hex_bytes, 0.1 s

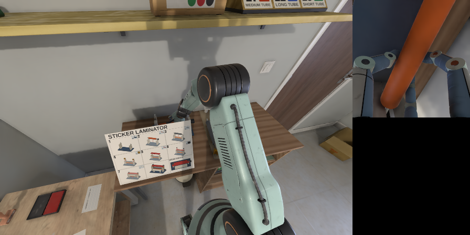R -9 657 573, -24 92 32, -10 -35 93, 37, tips 0 -27 147, 20 15 146, -25 12 148. Base. Camera 715, 0 72 69, 100 0 0

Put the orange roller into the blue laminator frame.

800800800800800800D848008008008107F0805800800800800800800
